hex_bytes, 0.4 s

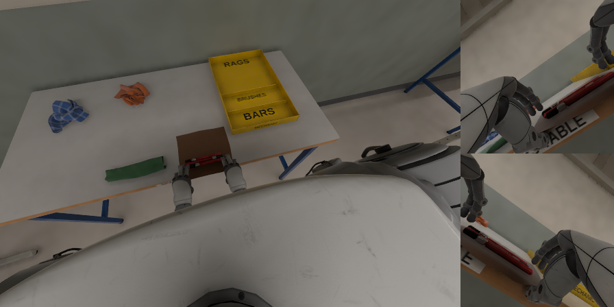R -18 647 258, -22 66 72, -16 -75 64, 40, tips 14 23 134, 26 79 135, 7 78 135, -11 43 71. L -187 646 214, -15 66 73, 16 75 -64, 40, tips 14 -23 134, 26 -79 135, 7 -79 135, -11 -43 71. Base. Camera 1462, 0 90 44, 100 0 0

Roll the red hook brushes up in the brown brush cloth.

8008457CD8097FE7FE9E98008008008008008008008008008008008008097CB7D07D17FF8049D3800800800800800800800800800800800800800800800
